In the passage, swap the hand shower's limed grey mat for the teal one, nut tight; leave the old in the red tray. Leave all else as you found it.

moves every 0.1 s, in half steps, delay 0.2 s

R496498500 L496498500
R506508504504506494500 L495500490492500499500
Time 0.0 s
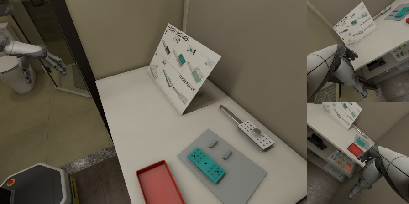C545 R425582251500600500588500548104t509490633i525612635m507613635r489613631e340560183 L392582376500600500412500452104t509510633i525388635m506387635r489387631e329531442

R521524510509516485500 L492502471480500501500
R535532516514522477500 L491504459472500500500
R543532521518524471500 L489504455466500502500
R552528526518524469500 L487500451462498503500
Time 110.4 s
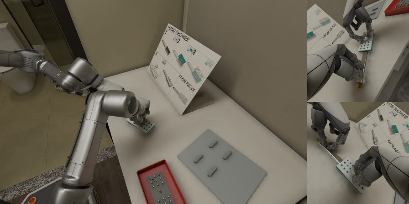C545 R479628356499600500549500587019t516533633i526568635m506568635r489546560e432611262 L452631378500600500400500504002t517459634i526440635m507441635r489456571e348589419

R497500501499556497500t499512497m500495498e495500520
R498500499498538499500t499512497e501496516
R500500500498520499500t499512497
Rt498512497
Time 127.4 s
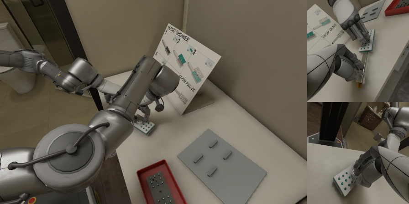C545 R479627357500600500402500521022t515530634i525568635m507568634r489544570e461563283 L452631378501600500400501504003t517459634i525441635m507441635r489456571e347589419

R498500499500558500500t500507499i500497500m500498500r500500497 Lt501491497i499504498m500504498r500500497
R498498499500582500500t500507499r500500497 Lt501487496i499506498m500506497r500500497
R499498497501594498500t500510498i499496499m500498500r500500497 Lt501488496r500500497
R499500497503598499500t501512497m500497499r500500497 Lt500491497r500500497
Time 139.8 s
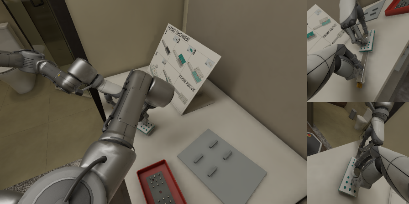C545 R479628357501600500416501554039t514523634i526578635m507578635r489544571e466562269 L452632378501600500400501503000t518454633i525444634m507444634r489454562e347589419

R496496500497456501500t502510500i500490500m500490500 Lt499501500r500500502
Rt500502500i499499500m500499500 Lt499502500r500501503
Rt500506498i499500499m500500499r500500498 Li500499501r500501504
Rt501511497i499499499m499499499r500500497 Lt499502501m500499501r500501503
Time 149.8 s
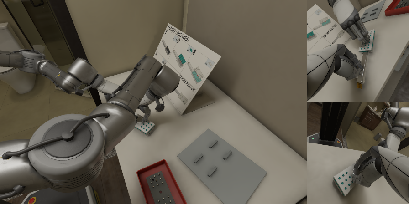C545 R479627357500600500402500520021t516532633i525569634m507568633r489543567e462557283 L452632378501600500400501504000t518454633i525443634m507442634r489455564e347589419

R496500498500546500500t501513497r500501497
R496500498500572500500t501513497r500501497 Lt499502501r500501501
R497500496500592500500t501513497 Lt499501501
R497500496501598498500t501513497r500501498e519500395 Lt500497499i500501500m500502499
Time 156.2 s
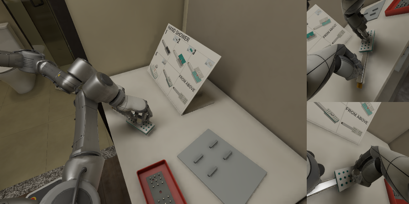C545 R479627357499600501600500504019t516532634i526566635m506569635r488547560e455585266 L452632378501600500400501504000t518454633i525443634m506443634r489456565e347589419

Lt500496499m500502499r500499498
R499500497498486499500t500499499i500500499 Lt500496499r500499497
R498500499498460499500i500501500m500501500 Lt500497499m500501500r500499497
R499498497500436500500t499495500i500505500m500505500e529472443 Lt500498500i499500500m500499500
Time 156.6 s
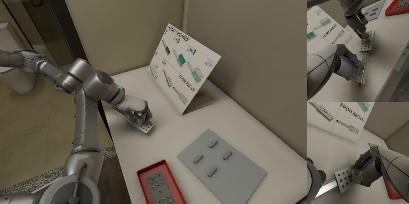C545 R479628357500600500600500505023t515530634i526568635m506570635r488547560e455585267 L452632378501600500400501503000t518454633i525443634m506444634r489455563e347589419

R499498497502418501500t499492500i499511500m500509500r500498505 Lt499500500i500499500r500500501
R501498498501410503500t499494500r500499505 Lt499501500m500499500r500501502
R501500498501408503500i500505500m500504500r501499506e531450435 Lt499502501m500499501r500501503
R500498500502412501500r501499505 Lt499501501r500501503
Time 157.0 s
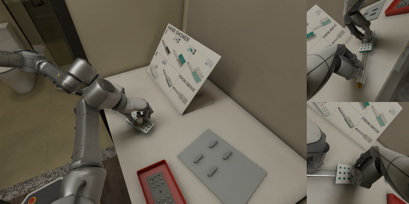C545 R479628357500600499582501558038t514523634i525578635m506578635r488545564e461578253 L452632378501600500400501503000t518453633i525443634m506443634r489454563e347589419

R498496499504424502500r500499505 Lt500497499i500501500m500501499r500500502
R501498498503442504500r500498504 Lt500498499m500502499r500499499
R501500498501462503500 Lt499500500m500501500r500499498
R500500500502478501500 Lt499500500
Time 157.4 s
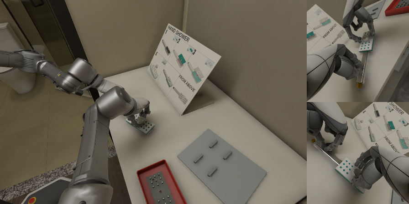C545 R479628357501600499538501592040t514523634i526578635m506579635r489544570e466568245 L452632378501600500400501503000t518453633i525443634m506443634r489455565e347589419

Lm500499500
R500500500 Lt499501500i500499500m500499500r500501501
Lt499502501r500501502
Lt499501500
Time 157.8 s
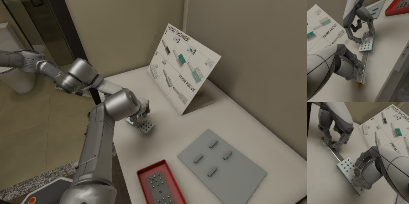C545 R479628357500600500529500596040t514523634i526578635m506579635r489543571e466566245 L452632378501600500400501503000t518454633i525443634m507442634r489454563e347589419

Rt500502500i500498500m500497500 Lt500497499i500502500m500502499
R498498499t501506500i500494500m500493500 Lt500493498i499504499m500504498r500499498
Rt501509500i500491500m500490500 Lt500492497i499504499r500499497
Rt502510500i500490500m500489500 Lt500492497
R498500499t501509501i500501500m500495500 Lt500495498i499502499m500501500r500499497
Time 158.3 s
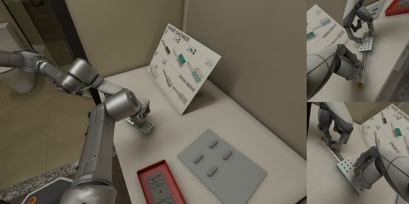C545 R479628357500600500529500596032t515526634i526575635m506574635r489543571e466566245 L452632378501600500400501503000t518453633i525443634m507444633r489455564e347589419

Rt499497500m500495500 Lt500498499i500501500m500500501
Rt501512496i498490497m500494497r500500499 Lt499499500m500499501r500500499
Rt503527489i498482495m500486493r500500497 Lt499499500r500500501
Rt504538483i497478493m499481490 Lt499500500r500501502
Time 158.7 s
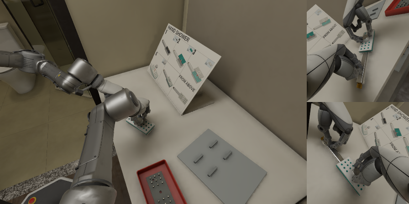C545 R479628356500600500529500596025t515530635i526574635m506568636r489543571e466566244 L452632378501600500400501503000t518453632i525443634m507444634r489453561e347589419

Rt504536484i498484495r500500497 Lt499501500i500499500m500499500r500501502
Rt504536484i497483494m499482491r500500497 Lt499502501i500499501r500501502
R496494503500506500500t504536484r500500497 Lm500498501r500501503
R496494503500518500500t504535484r500500497 Lt500498500i500501500m500501500
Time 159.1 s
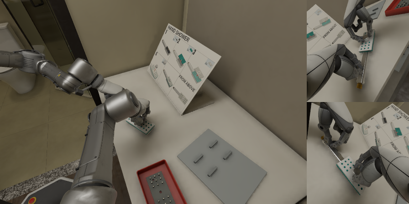C545 R479629356500600500529500596016t516534633i526567634m505565634r489543568e466566244 L452632378501600500400501503000t518453632i525443634m507443634r489455563e347589419

R497496501500534500500t504535484r500501497 Lr500499500
R499496502500550500500t503536484m501483492r500501497e487532516 Lt499500500i500499500m500500499r500499499
R499494502498560499500t503536484r500501497 Lt499501500m500499500r500500499
R499494502498564499500t503536483r500501498 Lt499502500r500501501
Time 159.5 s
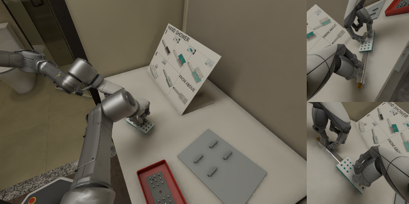C545 R479629356499600500546500589016t516534633i525567634m504565634r489544564e464571245 L452632378501600500400501503000t518453633i525443634m507443634r489455564e347589419

R499494502499556497500t503536484 Lt499503501i500499501r500501502
R499494502499542497500t503536483r500502499 Lt500499500i500501500m500501500
R500494500498526499500t503536483 Lt500495499i500502500m500503499r500500499
R500494500498512499500t503536483 Lt500495499r500499497
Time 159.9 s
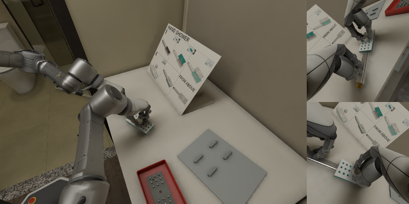C545 R478629356500600500578500562016t516534633i525566634m505565635r489545561e461578251 L452632378501600500400501504000t518454633i525443634m507442634r489455565e347589419

Rt503536483 Lt500497499i500501499m500501499
Rt502536483 Lt500499500i500499500m500499500r500499498
R500494500500502500500t502536483 Lt499501500
R500494500500512500500t502536483 Lt499502501m500499501r500501502
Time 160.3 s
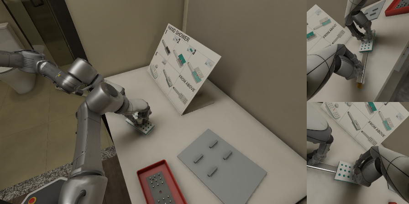C545 R478629356500600500583500556016t516534633i526566634m505565635r489547560e460579252 L452632378501600500400501503000t518453633i525443634m507443634r489454563e347589419

R500494500500528500500t502536483 Lt499503501i500499501m500499501r500501503
R500494500500530500500t502536483 Lr500501503
Rt502536483 Lr500501503
R500496500498506499500t502536483 Lt499503501m500499500
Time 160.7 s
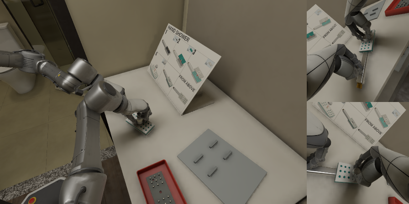C545 R478629356500600500590500543016t516533633i526566634m505565635r489547560e459581255 L452632378501600500400501504000t518453633i525443635m507442635r489455565e347589419

Rt502536483 Lr500500502
Rt502536483
Rt500519493i498492497m501491496 Lt499504501r500500501
R500494500500504500500t500499500i500499500m500499500 Lr500500501
Ri500501500m500501500
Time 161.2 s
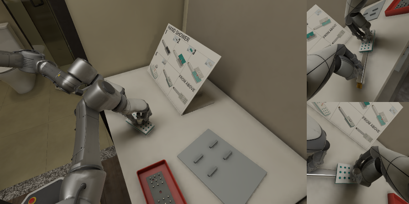C545 R479629356500600500590500543017t516533634i526566634m505566635r489547560e459582256 L452632378501600500400501504000t518454633i525443635m507441635r489456568e347589419

R500496500499504502500 Lr500500501
R498498499499488502500t500502500i500501500m500501500e508488493 Lt499502500
R498500499500460500500t500501500i500501500 Lt499501500r500500499
R498500499500434500500t500497499i500505500m499505499 Lt499500500i500499500m500501500r500500498
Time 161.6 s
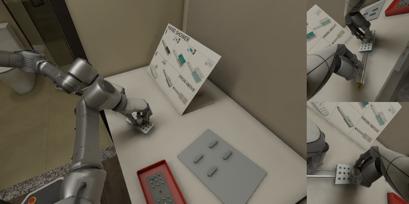C545 R479628357500600500591500542022t515530634i526568634m505567635r489547560e459581256 L452632378501600500400501504000t518454633i525443634m507442635r489456569e347589419

R499500497499416502500t499493499i500510500m500510499r500498505e527450451 Lt500496499i500501499m500502499r500500497
R499498497501414503500t499491500i500510501m501512500r500497507 Lt500492498i500503499m500504498r500500497
R500498500504424502500t499495501m502507501r500497507 Lt500492497r500500497
R501498498504446502500i500501501m502502501r500499506 Lt500492498r500499497
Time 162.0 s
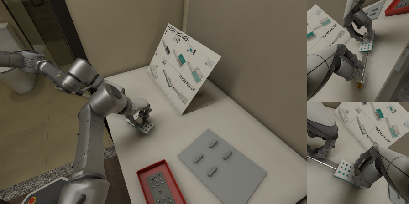C545 R479628356500600498558501581033t515525633i526575634m504575635r489545563e465571247 L452632378501600500400501503000t518454633i525443634m507443634r489456566e347589419

R501498498502474501500t500501500m501499500 Lt500495499i499502500m500501500r500499497
Lt500498499i499501500m499500500r500499497
Rr500500501 Lt499500500i499500500m500499501r500499498
Lt499501500i500499500r500500501
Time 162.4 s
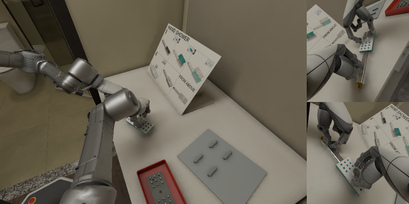C545 R479628356501600500529500596040t514522634i526578636m506579635r489543570e467566245 L452632378501600500400501503000t518453633i525443635m507444634r489455562e347589419

Rt500503500i500496500m500497500 Lt499502501m500498501r500500503
R496500498t501507500i500492500m500493500 Lr500501504
Rt502510500i500489500m500490500 Lt499503501i501498501r500501503
Rt502511500i500499499m500489500 Lr500501503
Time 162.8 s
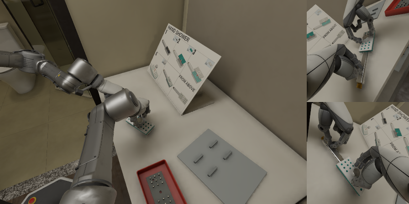C545 R479628356500600500529500596036t514524634i526576636m506577635r489543571e466566244 L452632378501600500400501504000t518453633i525443634m507443634r489455563e347589419

Rt500501499i499495498m500500499
Rt500504498i499494498m500502499r500500499 Lr500500502
Rt501508498i499489499m500497499r500500498 Lt499503501r500500502
Rt500507499i499490499m500496500r500501497
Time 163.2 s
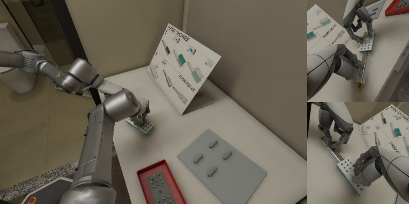C545 R479628356500600500529500596026t515530634i526574636m506570635r489543571e466566244 L452632378501600500400501503000t518454633i525443634m506442635r489456567e347589419

Rt500507499
Rt500508498i499490498m500498499
Rt501509498 Lt499504501
R498502499499506502500t501510497i499489497m500497498r500500499 Lm500499500
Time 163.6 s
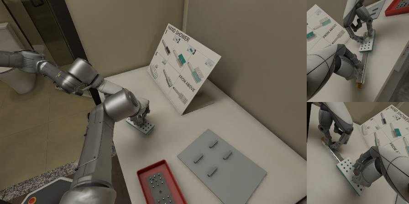C545 R479628356500600500529500596024t515530634i526573637m507568635r489544568e466566244 L452632378501600500400501503000t518454633i525443634m506442635r489456569e347589419

R498502499499518502500t501511497
R497500501498534499500t501512497m500495498r500500499e492522512 Lt499501500i500499500
R497500501498548499500t501513497i499494498m500494498r500500499 Lt500497499i500501500m500502499r500500498
R497498501498558499500t501514496i499493498m500493498r500500499 Lt500495499i499502500m500503499r500500497
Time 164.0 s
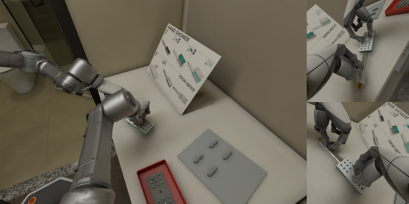C545 R479628356500600500542500591020t516532634i526567635m507568634r489544567e465569245 L452632378501600500400501503000t518454633i525443634m506441634r489456569e347589419

R497498501501562498500t501515496r500500499 Lt500491497i499504499m500505498
R500498500501556498500t501515496i499493498m499491497 Lt500491497r500500497
R500498500498542499500t501516495m499490496r500500499 Lt500495498i500502499m500501500r500499497
R501498498498526499500t501517494i499493498m499489495 Lt500498499i500501499m500499500
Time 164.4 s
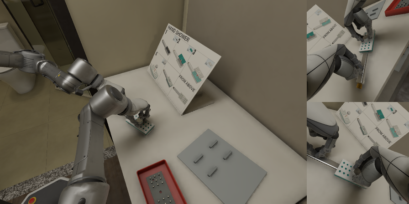C545 R478628357499600501576500565019t516533634i526566635m507569635r489544566e461578250 L452632378501600500400501504000t518453633i525443635m506445633r489456565e347590419

Rt501518494m500488495r500501499 Lt499500500i499500500m500498501r500499498
Rt501520494 Lt499501501i500499501
Rt501520494i498493498m500487495r500500499 Lt499499500i500501500r500500501
Rt502521493r500500499 Lt500498500i500501500m500501500r500500501
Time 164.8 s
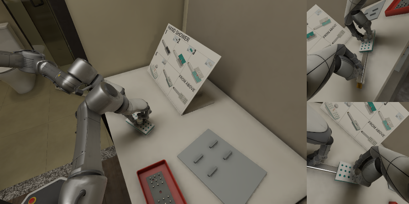C545 R478628356499600500583500556018t516533634i526565635m507569635r489545565e460579252 L452632378501600500400501504000t518453633i525443634m506443634r489455562e347590419

R501496498498510499500t502522492i498492497m499486494 Lt499501500i500499500m500499500
R501498498498528499500t502524491m499485493e494504524 Lr500500501
R501498498500528500500t502525491i498491497r500500499 Lt499503501r500501502
R501496498500514500500t502525491i497490497
R501496498t502526490m499484493 Lt500499500i500501500m500501500
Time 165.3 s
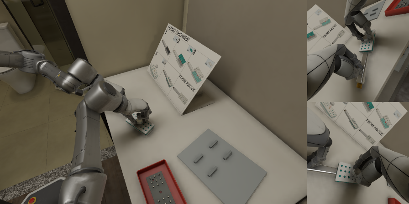C545 R478628356500600500589500545017t516534633i526565635m507569635r489545564e459580256 L452632378501600500400501504000t518453633i525443634m506442634r489455564e347589419

Rt503527489i497490496 Lt500498499m500502499r500499499
Rt503529488i498489496m499483492r500501499 Lt500498499r500499498
Rt503530488 Lt499500500m500501500r500499498
Rt503530488m499482492
Rt501516495i498494498m500491496 Lt500498500r500500499
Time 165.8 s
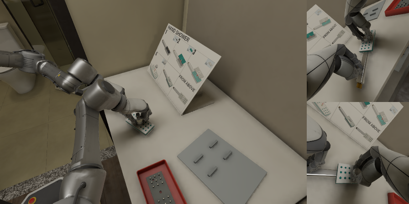C545 R478628356500600500591501542016t516534634i527564635m506568635r489546562e459581256 L452632378501600500400501503000t518453633i525443634m506443634r489454563e347589419

Rt500499500i499500500m501500500r500499501 Lt500499500
Ri499501500m500501500 Lt499500500m500499500
Rm500501500 Lt499501500i500500501r500500501
Rm500499500 Lt499502501i500499501r500501502
Rm500500499 Lt499503501r500501503
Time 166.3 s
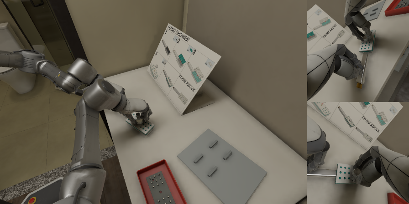C545 R478628356500600500591501542022t515531634i526567635m506570635r489545563e459580256 L452632378501600500400501503000t518454633i525443635m506442634r489455563e347589419

Rt500498500i500502500m500503500 Lm500499501r500501503
Rt500497499i500504499m500505499
Rm500504500 Lt499503501r500500502
Rm500501500
Rt500497501i500505501m500502501r500499503 L496502500r500500502
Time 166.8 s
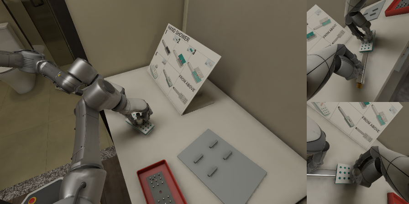C545 R478628356500600500591500542027t515529633i526570635m507574634r489545563e459580256 L452632378501600500400501504000t518454633i525443635m506442635r489456566e347589419

Rt499497501i500506501m500502501r500499506 L496484500
Rt499496501i499506501m500504501r500499506 L497462501i500498500m500499500
Rm500505501r500500505 L498442504t500503500r500501503
Ri500502500m501506501 L498446504500496500500t499505500i500496500m500496500
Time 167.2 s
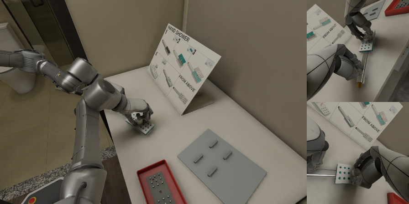C545 R479628356500600499591501542033t514525634i526576635m506574635r489544567e459580256 L452630378500600500400500503000t517456634i525442635m507442635r489456569e348588420

R498498499t500499500i500501500m501506501 L501458507500492500500t499506500i500495500m500495500
R500490500m501505501 L500470509500488500500t499504500m500496500
R500472500 L501472512500486500500t499505500i500495500m500495500
R500466500500498500500t500497500i500503500m500501500 L501470512500486500500
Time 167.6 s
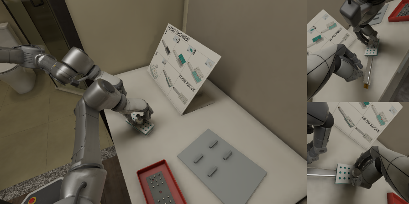C545 R478627356500600499591501542040t514523634i526578636m507581636r489544571e460580256 L452619380501600500400501498009t516462634i525437635m507437635r489457571e349584422

R504472502502490501500 L501468512500486500500t499506500i500494500m500494500
R510482507502482501500t499497500i500503500m499500499 L503468513502488501500t500503500i500497500m500497500e515482505
R515490510504478502500t499495500i500505500m499504500 L503470513502488501500t499505500i500495500m500495500e515480505
R516494513504476502500t500497500i500502500m500502500 L502470514500486500500t500503500m500497500
